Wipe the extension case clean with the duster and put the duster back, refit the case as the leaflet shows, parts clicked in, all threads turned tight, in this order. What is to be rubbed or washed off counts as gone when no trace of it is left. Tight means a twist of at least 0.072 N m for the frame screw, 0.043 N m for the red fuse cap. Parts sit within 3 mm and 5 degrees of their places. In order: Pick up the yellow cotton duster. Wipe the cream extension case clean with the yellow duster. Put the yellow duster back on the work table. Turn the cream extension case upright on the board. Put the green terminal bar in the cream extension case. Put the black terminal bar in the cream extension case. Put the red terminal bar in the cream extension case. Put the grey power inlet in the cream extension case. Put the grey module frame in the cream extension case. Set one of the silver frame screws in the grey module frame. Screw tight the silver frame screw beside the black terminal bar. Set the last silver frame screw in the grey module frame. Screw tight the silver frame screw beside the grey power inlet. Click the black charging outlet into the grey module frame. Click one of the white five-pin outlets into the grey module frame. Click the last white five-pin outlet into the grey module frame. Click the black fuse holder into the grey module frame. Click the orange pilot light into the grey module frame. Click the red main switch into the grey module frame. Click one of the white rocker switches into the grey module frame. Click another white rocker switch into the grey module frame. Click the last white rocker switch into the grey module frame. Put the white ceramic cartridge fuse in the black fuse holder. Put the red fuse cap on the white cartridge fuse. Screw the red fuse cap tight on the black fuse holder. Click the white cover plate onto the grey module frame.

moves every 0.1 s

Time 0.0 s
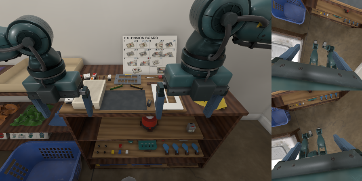C539 R526561301500600500600500506110e599518292 L448572311499600500600501505110e382526278 E497539

hold
B504500502
B514500507
B528500515
B541501522
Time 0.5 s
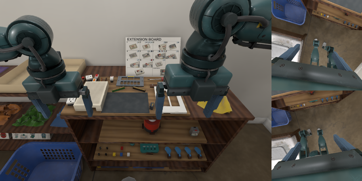C539 R526561301500600500600500506110e600518289 L448572311499600501600501505110e382526277 E497539

B552501528
B560502532
B564502535
B565502535
B563501534
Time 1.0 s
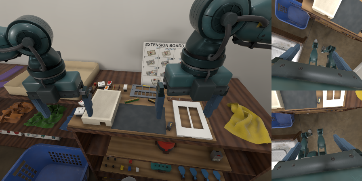C539 R526561301500600500600500506110e600518287 L448572311499600500600501505110e383526276 E497539

B556501531
B547501526
B536501519
B523501512
hold
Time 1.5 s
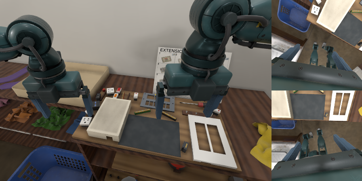C539 R526562301500600500600500506110e600518290 L448572310499600500600501505110e382526277 E497539

B501500501
B500500500
B502500501
B504500502
B506500503
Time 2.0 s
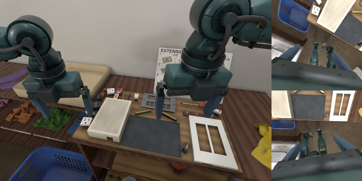C539 R526561301500600500600500506110e600518291 L448572311499600500600501505110e382526277 E497539

B507500504
B507500504
B507500504
B508500504
B509500505
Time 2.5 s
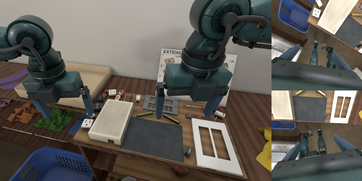C539 R526561301500600500600500506110e600518291 L448572311499600501600501505110e382526278 E497539

B510500505
B511500506
B511500506
B511500506
B511500506
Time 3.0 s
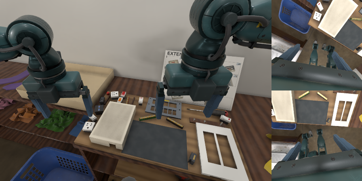C539 R526561301500600500600500506110e600518291 L448572311499600500600501505110e382526277 E497539

B511500506
B511500506
B511500506
B511500506
B510500505
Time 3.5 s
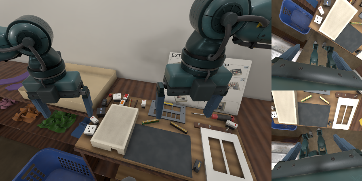C539 R526561301500600500600500506110e600518291 L448572311499600500600501505110e382526277 E497539

B510500505
B509500505
B509500505
B508500505
B508500504
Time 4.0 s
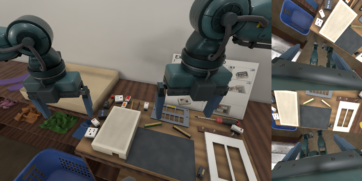C539 R526561301500600500600500506110e600518291 L448572311499600500600501505110e382526277 E497539

B507500504
B506500503
B504500502
B503500502
B503500502
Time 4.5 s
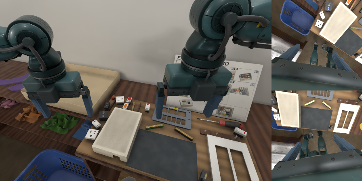C539 R526561301500600500600500506110e599518291 L448572311499600500600501505110e382526278 E497539

hold
hold
hold
B502500501
B503500501
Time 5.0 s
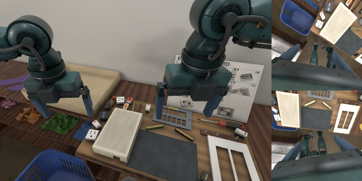C539 R526561301500600500600500506110e599518292 L448572311499600501600501505110e382526278 E497539

B504500502
B504500502
B505500503
B505500503
B505500503
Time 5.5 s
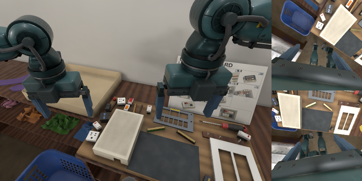C539 R526561301500600500600500506110e599518291 L448572311499600500600501505110e382526277 E497539

B505500502
B505500502
B504500502
B503500502
hold
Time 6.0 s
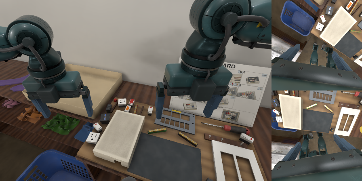C539 R526561301500600500600500506110e599518291 L448572311499600500600501505110e382526278 E497539

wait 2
R500501500 L500501500
R500507500e500507500 L500507500e500507500
R500515500e500515500 L500515500e500515500
R500522500e500522500 L500522500e500522500
R500524500e500523500 L500524500e500523500
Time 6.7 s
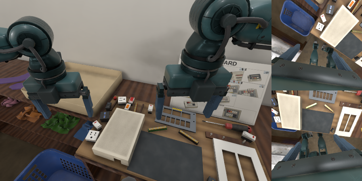C539 R526562301500600500600500506110e599518292 L448572311499600500600501505110e382527278 E497539

R500523500e500523500 L500523500e500523500
R500517500e500519500 L500517500e500519500
R500508500 L500508500
R500502500
L500500500
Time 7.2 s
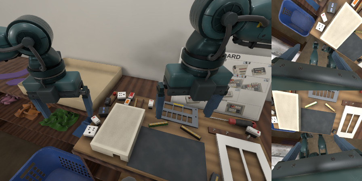C539 R526561301500600500600500506110e599518292 L448572311499600501600501505110e382526278 E497539

hold
hold
E499500
E483504
E455511
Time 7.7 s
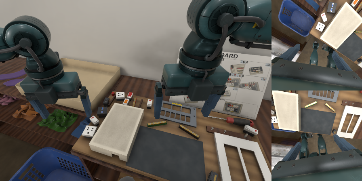C539 R524562302500600500600500509110e597518295 L446572309499600500600501508110e380526274 E496539

E422518
E400523
E397524
E417519
hold
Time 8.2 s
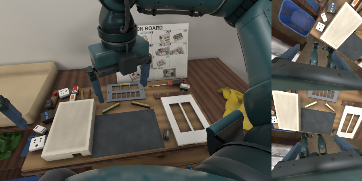C546 R486559307500600500585500552110e555515334 L413570279499600500585501552110e370524218 E469545

hold
hold
hold
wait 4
L502500500500499499500
L507501501500498496500
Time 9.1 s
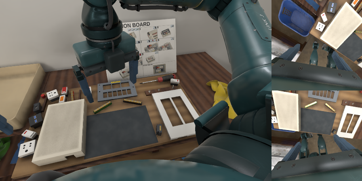C546 R482559307500600500583500556110e550515337 L411569275500600500582500557110e371524212 E466546

L512502501501497493500
L518502501501495489500
L523501502501493486500
L528499503500491483500e499505498
L533497504499489479500e499505497
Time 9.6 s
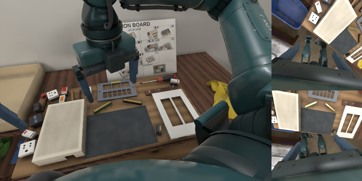C546 R482559307500600500583500556110e550515337 L421570276520598503575483564110e371526212 E466546

L537493505499486476500e499508497
L540488506497484473500e498509496
L541482507495481470500e498510495
L541475510493479466500e498512494
L538468513491477464500
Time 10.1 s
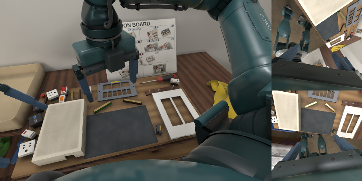C546 R482558307500600500583500556110e550515337 L442562279563577510536459584110e370531210 E466546

L532461517487475461500
L524455521484473459500
L514451526480471457500e498513491
L502450531477471455500e499511491
L488452536473471453500
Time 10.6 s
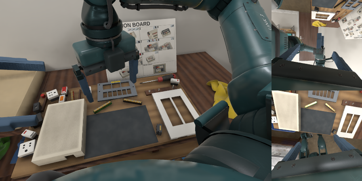C546 R482558307500600500583500556110e550515337 L452539291590524535467487594110e369537206 E466546

L473458540470470451500
L459467542467470449500
L448481542465471447500
L438497540464471446500
L432514535462471446500
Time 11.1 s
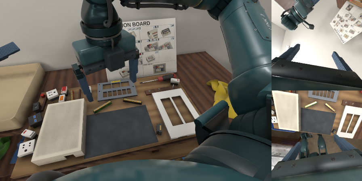C546 R482558307500600500583500556110e550515336 L430525312561484578456575549110e369545201 E466546

L431530528462472447500
L433541519464472450500e502511489
L439547511466472454500e502511492
L447546503469473459500e502508497
L455541498473474465500e501506500
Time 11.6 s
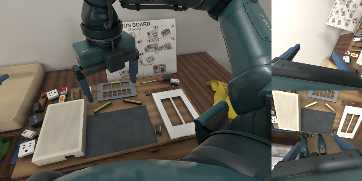C546 R482559307500600500583500556110e550515337 L398545321509511599530594487110e370550196 E466546

L462534493476475471500e501503505
L469530488477476475500e500502506
L474528483478477478500e500502506
L479528477478478479500e500502504
L482530471478479480500e501504503
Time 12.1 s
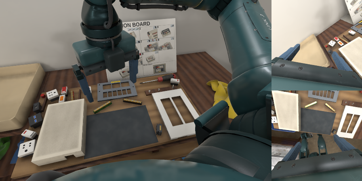C546 R482558307500600500583500556110e550515337 L382561313483551584576561478110e370551198 E466546

L486532465477480482500e501505501
L489534459476482483500e501504497
L493533455476483484500e501504494
L496532452476484485500e501505492
L498528451477486487500e501504490
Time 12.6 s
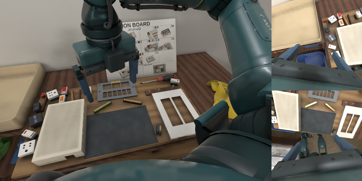C546 R482559307500600500583500556110e550515337 L378578292482585549596526490110e371554195 E466546

L500522453478489488500e501505490
L502517455480490490500e502505492
L503513459482492491500e502504493
L504510464484493493500e501502493
L503507469486495494500e501503495
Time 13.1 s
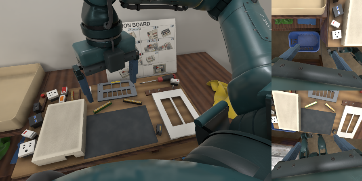C546 R482558307500600500583500556110e550515337 L379586270494599516600506501110e371555191 E466546

L503504474488496495500e501503497
L502503480491497496500e501502497
L502502485493498497500
L501501491495498498500
L501500496
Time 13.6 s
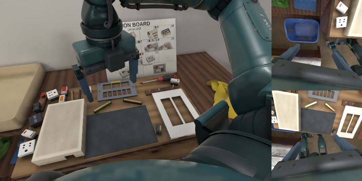C546 R482558307500600500583500556110e550515337 L380588260500600500600500507110e372556189 E466546

hold
hold
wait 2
R500501498498502501500
R499501494495504502500
R499502490491506503500
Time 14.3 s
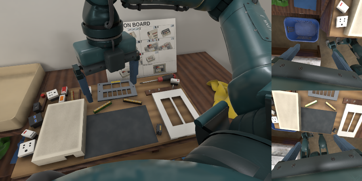C546 R482559305499600497584502554110e551516337 L380588260500600500600500507110e372556189 E466546

R498502486487509504500e511505500
R498501482483512504500e514505499
R497498479480516505500e517509499
R495495477476519505500e520513499
R492490477472522505500e522514498
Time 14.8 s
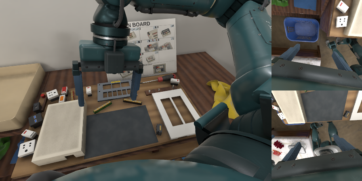C546 R481558296487594468593523528110e558520336 L380588260500600500600500507110e372556189 E466546

R490485478469525505500e525514496
R487478481465529504500e528515494
R485471487461532503500e530517492
R483465496458535501500e532518490
R482460508455537500500e533517487
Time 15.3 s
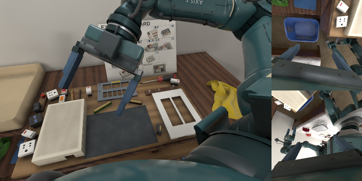C546 R474546288453558433588524459110e573528333 L380588260500600500600500507110e372556189 E466546

R482458522451539499500e533516484
R484458539448540499500e536513480
R490462555445541498500
R498470571443542497500
R508482584440543498500
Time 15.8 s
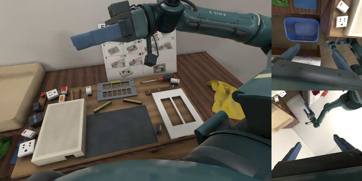C546 R467525311410503457537455419110e591534323 L380587260500600500600500507110e372556189 E466546

R521496593439543499500
R536512596438544500500
R551528594438544502500
R565544586439545503500
R578557573440546504500
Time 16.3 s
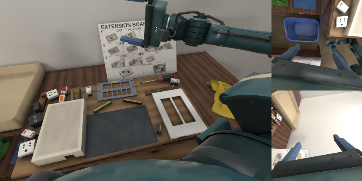C546 R488534358408499540500400499110e607536305 L380587260500600500600500507110e372556189 E466546

R588566557443547505500
R600570552451548503500e515494469
R610571547457548499500e509493477
R614568534461546497500e506492483
R611562514463543497500e505491485
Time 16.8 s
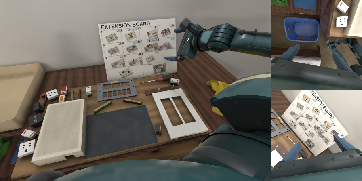C546 R540570384462552576537433564110e614532290 L380588260500600500600500507110e372556189 E466546

R604553495464539498500e505491485
R593545479466536500500
R580536469469533501500
R569527463472530501500
R557519461474526502500
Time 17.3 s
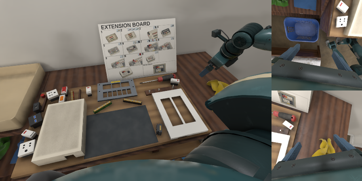C546 R586592373501590543578472556110e616527282 L380588260500600500600500507110e372556189 E466546

R545512461477523504500
R535506464480520504500
R527502468483517504500
R521500473486514504500
R515499478489511503500
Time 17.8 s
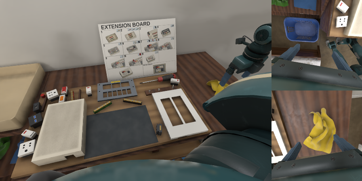C546 R604595355503600509595495532110e616523278 L380588260500600500600500507110e372556189 E466546

R511498483492508502500
R507498489494505502500
R503499494
R500500498499501500500
hold
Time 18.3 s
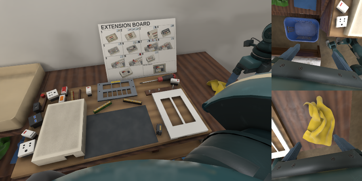C546 R607595350500600500597500524110e616522277 L380588260500600500600500507110e372556189 E466546

R500500500500500500500
hold
R501502500500500500485
R501508500
R502517500
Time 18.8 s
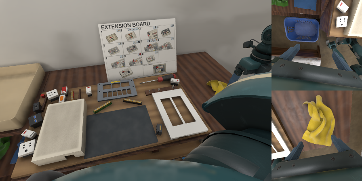C546 R607597350500600500597500523095e616523278 L380588260500600500600500507110e372556189 E466546

R503526500
R504532500
R503533499
R502532499
R502530499
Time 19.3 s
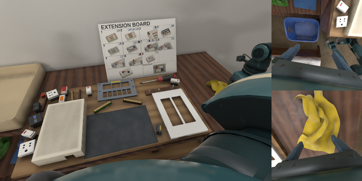C546 R609613350500600500597500523095e616525282 L380588260500600500600500507110e372556189 E466546

R500527500
R500520500
R500513500
R500506500
R500502500
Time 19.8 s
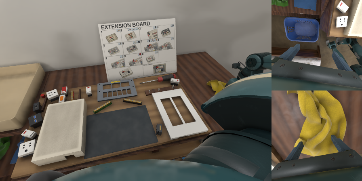C546 R609621350500600500597500523095e615527286 L380588260500600500600500507110e372556189 E466546

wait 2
R500501500
R500503500
R500505500
R500506500
R500506500
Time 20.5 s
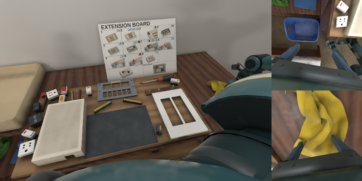C546 R609623350500600500597500523095e615527287 L380588260500600500600500507110e372556189 E466546

R500505500
R500505500
R500506500
R500506499
R500506499
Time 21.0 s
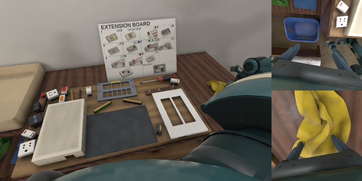C546 R609625350500600500597500523095e614528288 L380588260500600500600500507110e372556189 E466546

R500500500
hold
hold
hold
hold
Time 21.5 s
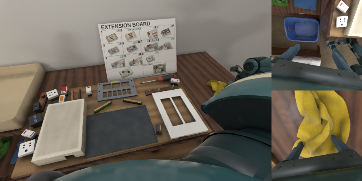C546 R609625350500600500597500523095e614528288 L380588260500600500600500507110e372556189 E466546

hold
R500500500500500500490
R500500500500500500490
R500500500500500500490
R500500500500500500490
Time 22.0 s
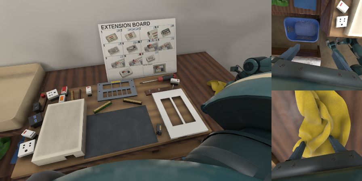C546 R609625350500600500597500523076e614528288 L380588260500600500600500507110e372556189 E466546

R500500500500500500490
R500500500500500500490
R500500500500500500490
R500500500500500500490
R500500500500500500490
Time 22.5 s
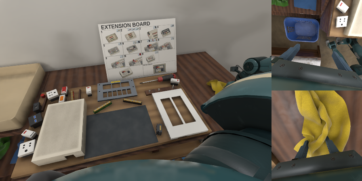C546 R609625350500600500597500523051e614528288 L380588260500600500600500507110e372556189 E466546

R500500500500500500490
R500500500500500500490
R500500500500500500490
R500500500500500500490
R500500500500500500490
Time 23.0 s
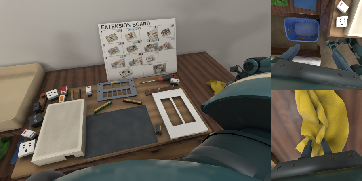C546 R609625350500600500597500523026e614528288 L380588260500600500600500507110e372556189 E466546

R500500500500500500490
R500500500500500500490
R500500500500500500490
R500500500500500500492
R500500500500500500495
